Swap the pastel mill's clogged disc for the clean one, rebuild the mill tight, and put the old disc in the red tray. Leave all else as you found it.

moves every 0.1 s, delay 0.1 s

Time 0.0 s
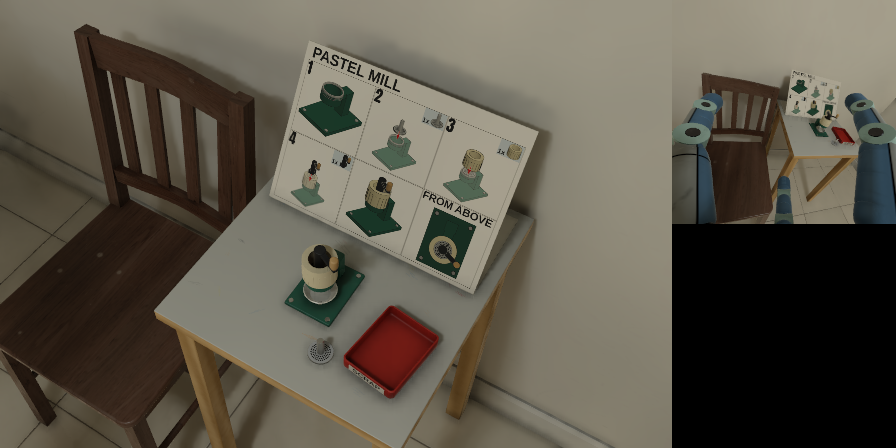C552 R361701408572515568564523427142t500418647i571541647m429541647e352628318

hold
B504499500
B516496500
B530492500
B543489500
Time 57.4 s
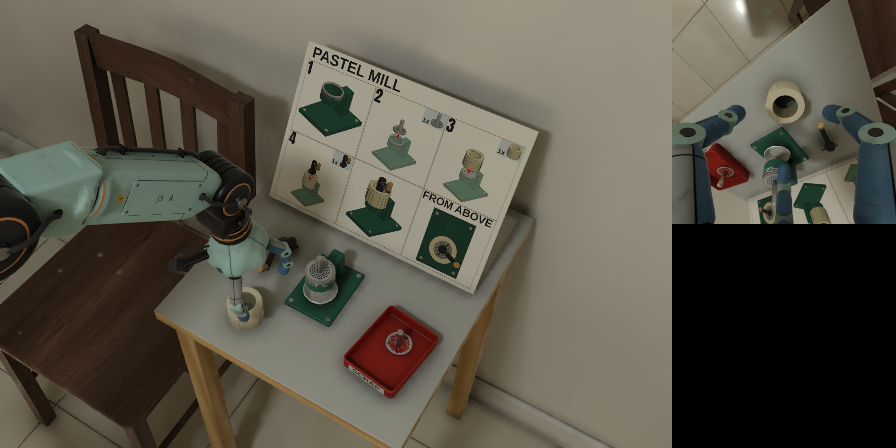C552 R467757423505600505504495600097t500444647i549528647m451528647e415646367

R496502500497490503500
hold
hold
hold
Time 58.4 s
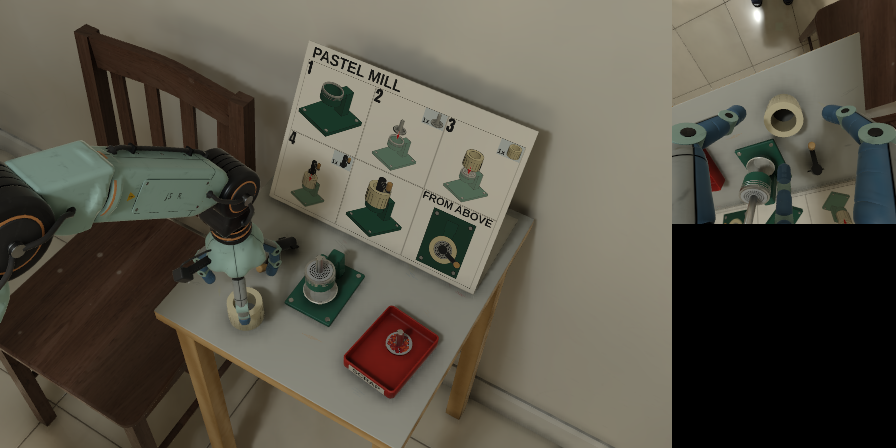C552 R464761423500600500486500599093t500446647i548527647m453527647e416649369

R500522500t500503500i496498500m504498500
R500520500t500504500i496498500m504498500
R500516500t500504500i496498500m504498500
R500510500t500505500i496497500m504498500
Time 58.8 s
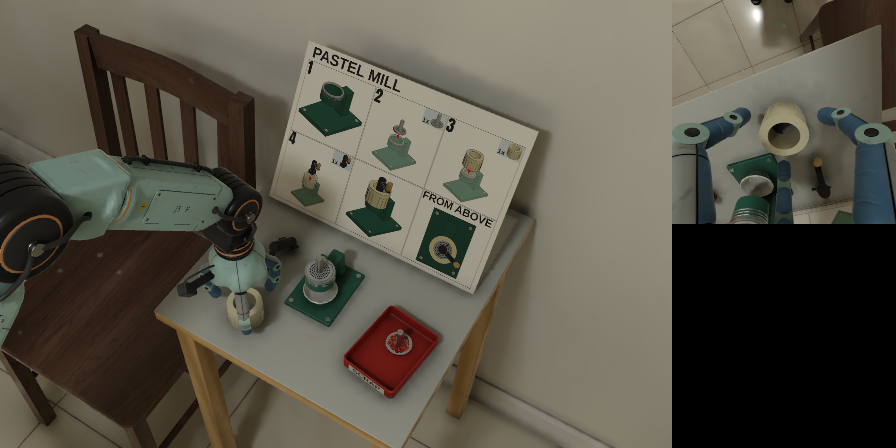C552 R464770423500600500486500599083t500451647i543525647m457525647e419652372

Rt500505500i496497500m504498500
Rt500505500i496497500m504498500
Rt500505500i496498500m504497500
Rt500505500i495498500m504497500
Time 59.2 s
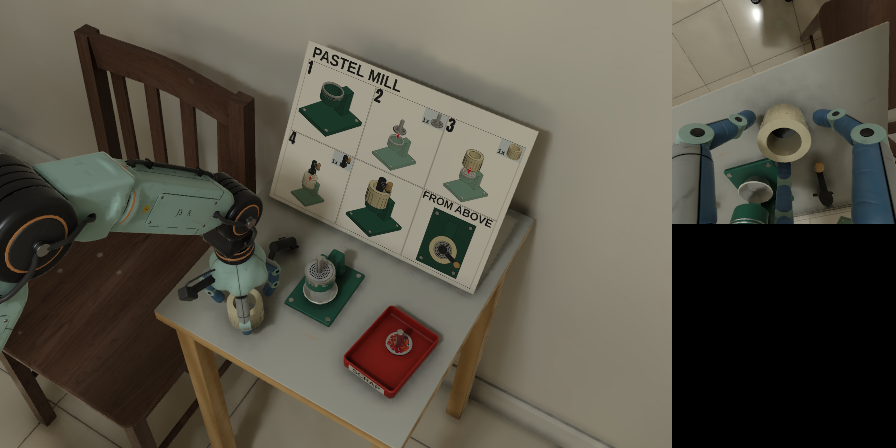C552 R464771423500600500486500599073t500456647i539522647m462522647e420653373

Rt500505500i495498500m504497500
Rt500505500i495497500m504498500
Rt500505500i495497500m505498500
Rt500505500i495497500m505498500
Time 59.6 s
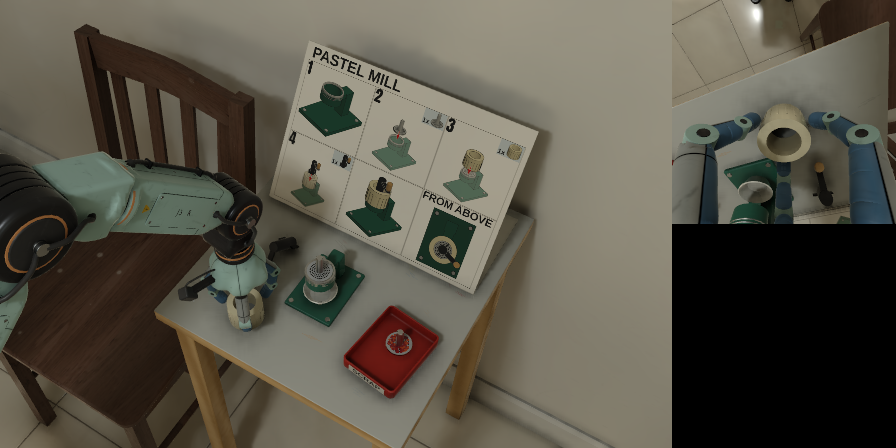C552 R464771423500600500486500599061t500462647i534520647m466519647e420653373

Rt500505500i495497500m505498500
Rt500505500i495497500m504497500
Rt500501500i499499500m501499500
Rt500509497i488493495m512493496
Rt500518493i477487489m523487490
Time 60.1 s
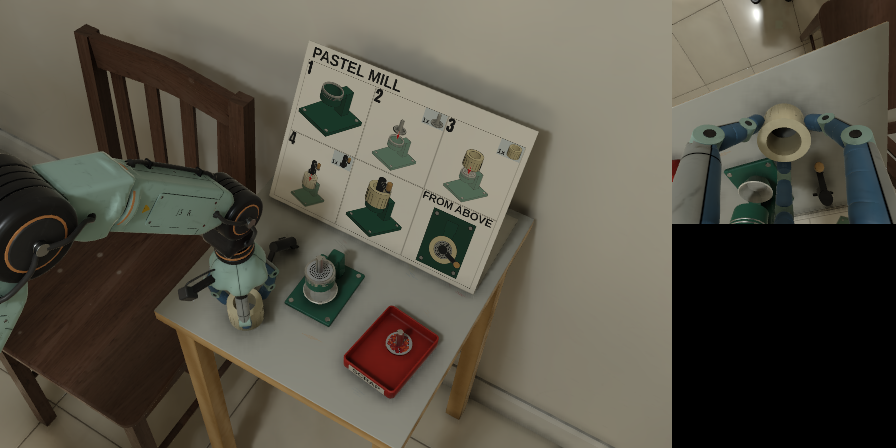C552 R464771423500600500486500599053t500467647i530517647m469518647e420653373

Rt500525489i470482483m530482484
Rt500524490i471483485m529483485
R500498500
R500488500500499499500i472482486
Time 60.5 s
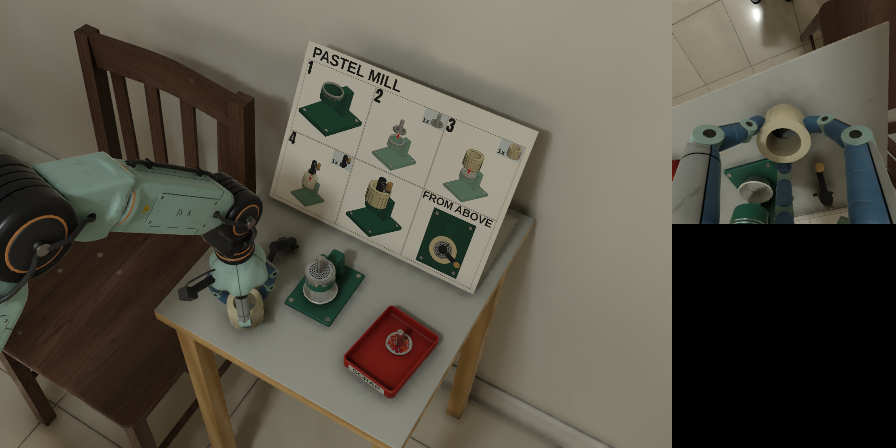C552 R464771423500600500486500599049t500468646i527517646m471517646e420653373

R502476501500497499500
R506465502501489499500
R512459503502479498500
R518459505501470497500
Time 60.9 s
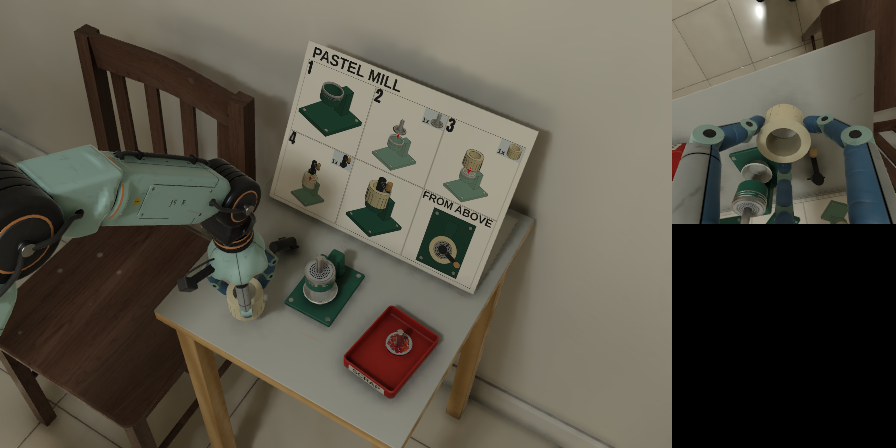C552 R466762423501600501478499598049t500468646i527517646m471517646e417650370

R521463506500464497500
R522470507499462498500
R523476507499462498500
R523480507499461498500
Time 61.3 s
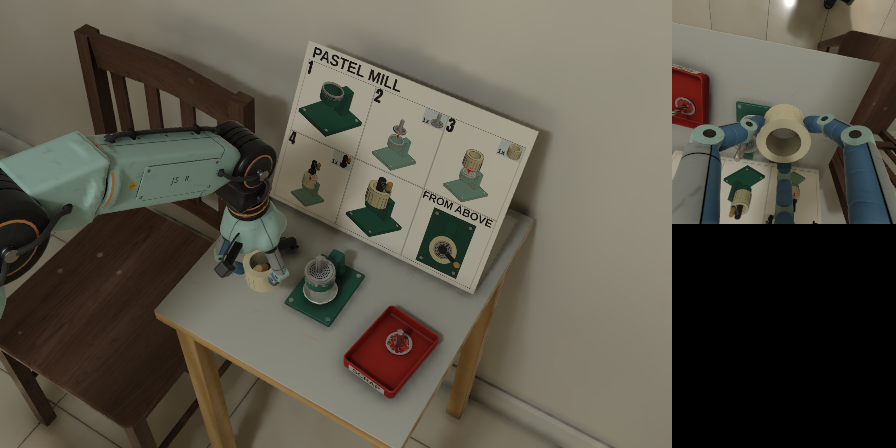C552 R474745426504600504433500574048t500468646i527517646m471517646e417647367

R522483507498461498500
R523485507498460498500
R523489507498460499500
R523496507497460500500
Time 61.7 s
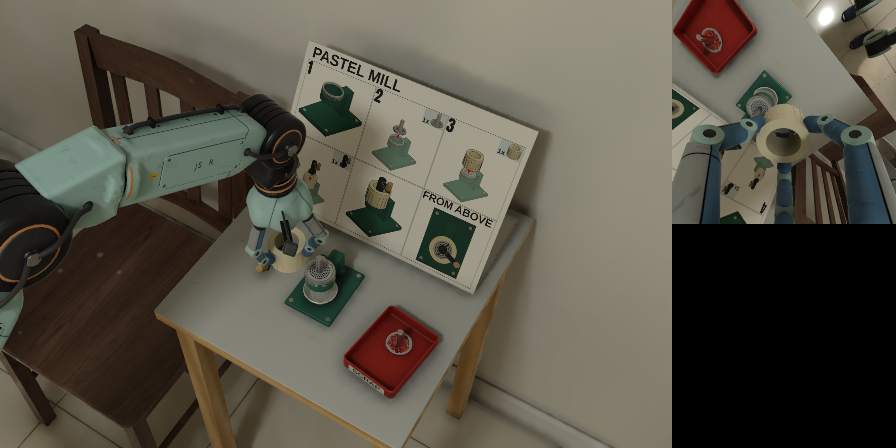C552 R484738429504600504403503523048t500468646i527517646m471517646e421651369

R522505506497461501500
R519517505498468501500
R514527504498477501500i473481486m528482486
R507527503499487501500
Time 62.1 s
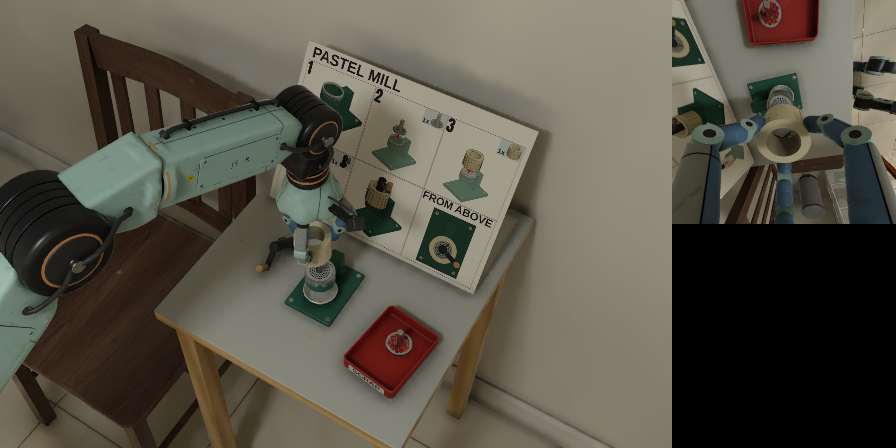C552 R494740431501600502405501468048t500468646i527517646m471517646e429661374

R502521501
R499511500
hold
R500500500
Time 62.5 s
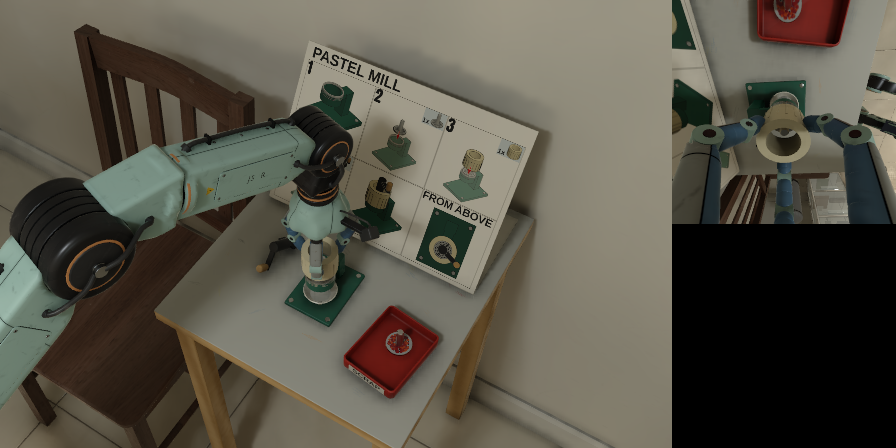C552 R495749432500600501410500457048t500468646i527516646m472517646e432666376

hold
hold
hold
R500505500
R500509500
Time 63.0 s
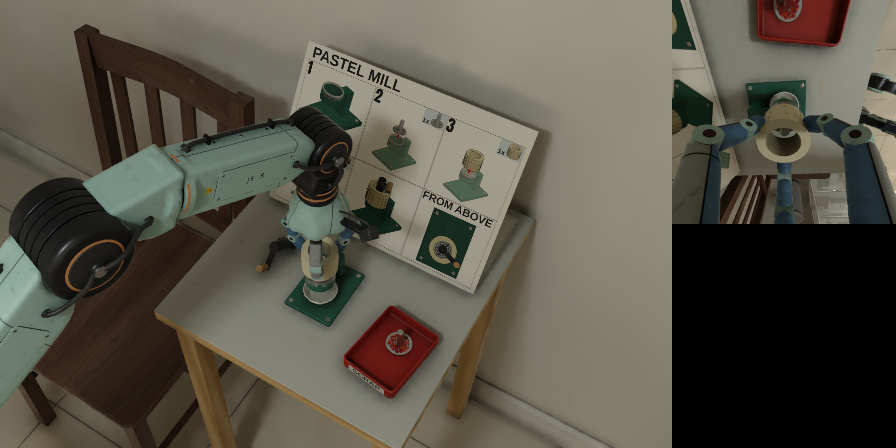C552 R495749432500600501410500457048t500468646i527516646m472517646e432666376

R500510500
R499508500
R499504500
R500501500
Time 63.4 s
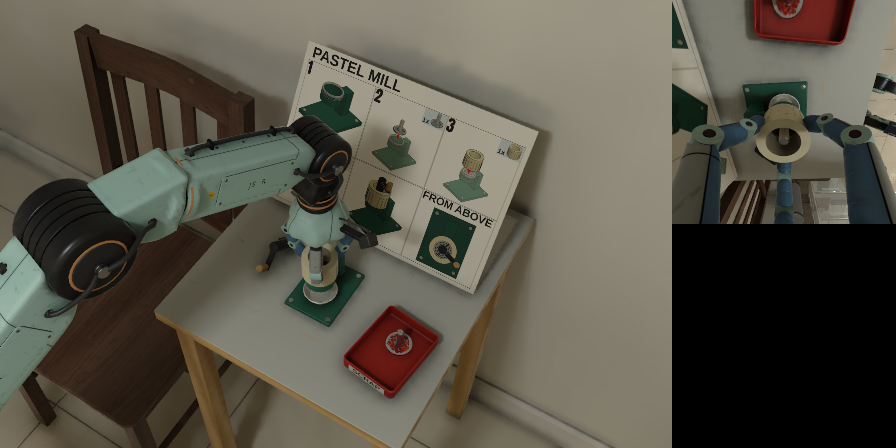C552 R495753432500600501410500457048t500468646i528516646m472517646e432667376

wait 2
R500501500500523500500
R500501500500546500500
R500501500500554500500
R500501500500554500500
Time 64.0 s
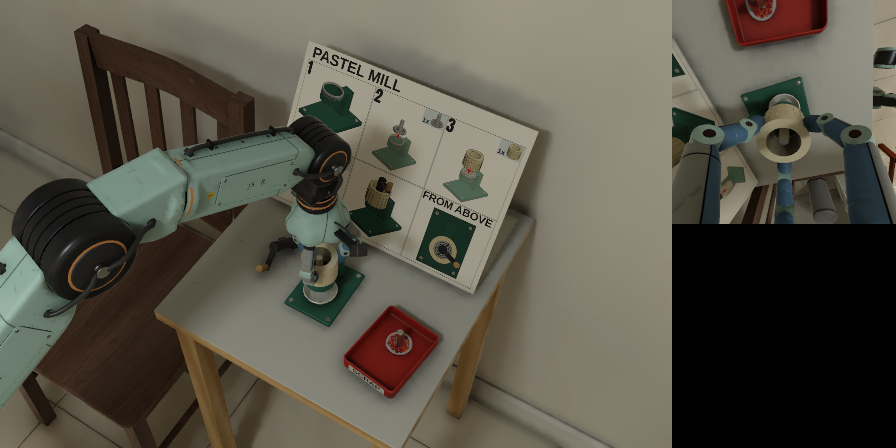C552 R495753432500600501401500490048t500468646i528516646m472517646e432667376

R500501500500554500500
R500501500500554500500
R500501500501554500500
R500501500501554500500i473482486m527481486
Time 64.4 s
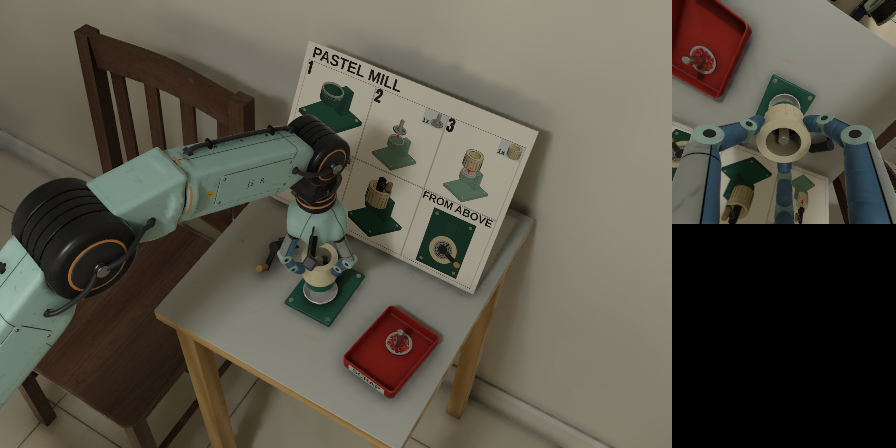C552 R495753432501600500425500566048t500468646i528516646m472517646e432667377

R500501500500554500500
R500501500500554500500
R500501499501555500500
R500501499501555500500
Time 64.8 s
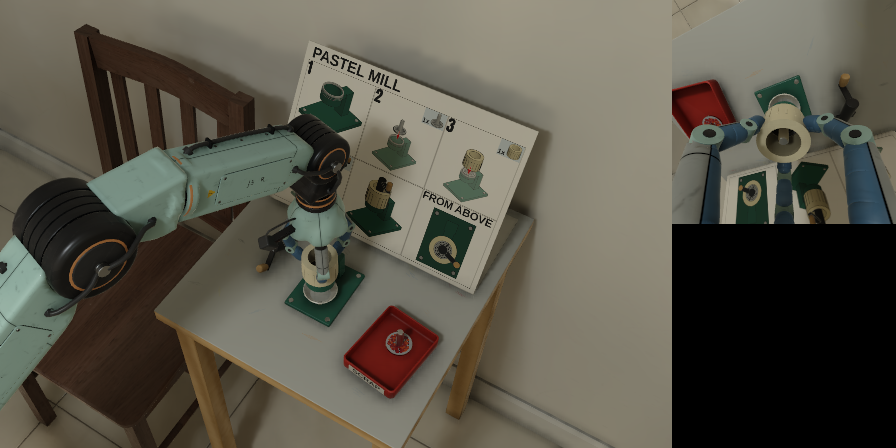C552 R495753432501600499497501600048t500468646i528516646m472517646e432667377

R500501500500554500500
R500501500500554500500
R499501499501554499500
R499501499501554499500
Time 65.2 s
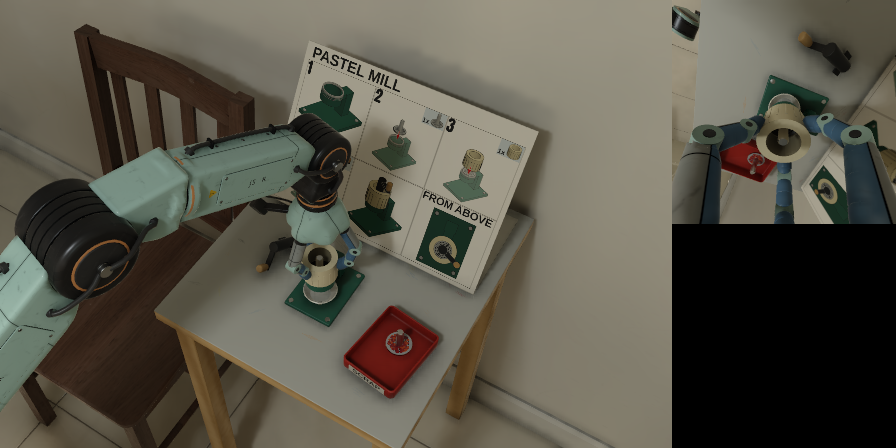C552 R495753432500600499572501569048t500468646i528516646m472517646e433668377

R499501499501554500500
R499501500500554500500
R499501500500554500500
R499501499501554500500
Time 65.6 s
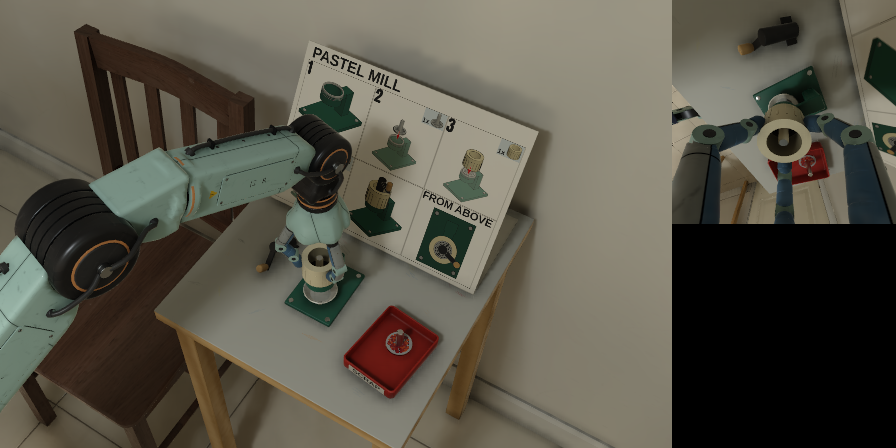C552 R495753432500600499600500494048t500469646i528516646m472517646e433668377

R499501499501554500500i473481486m526480486
R499501500500554500500
R499501500500555500500
R499501500500554499500
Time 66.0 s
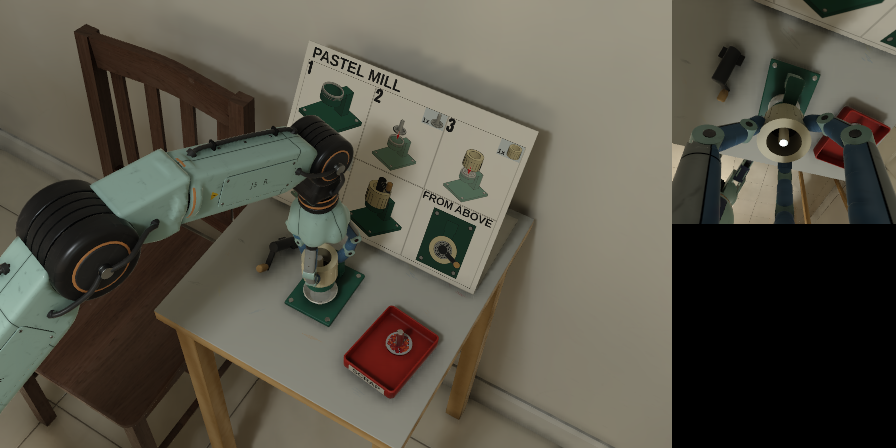C552 R495753432499600500563501422048t500469646i528516646m472517646e433668377

R499501500500554499500
R498501500501555500500
R499501500501555500500
R499501500500550500500
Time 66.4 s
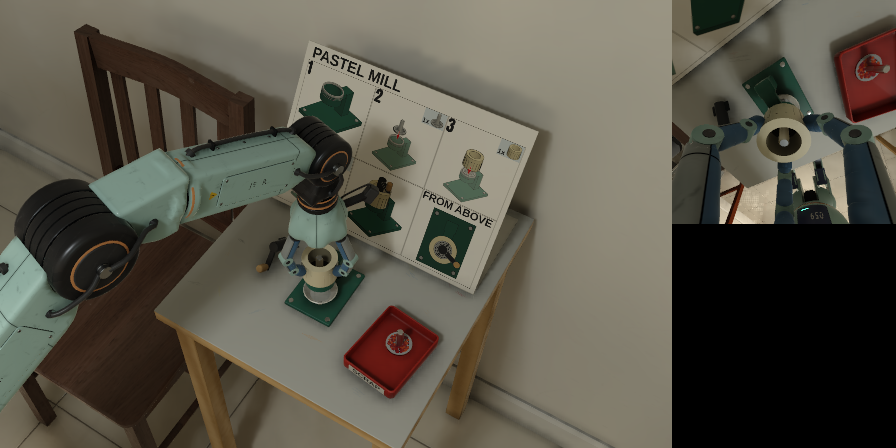C552 R495754432500600501486501401048t500468646i529515646m473517646e433667376

R499501501500531500500i472483486m524480486
R499501501500511500500
hold
hold
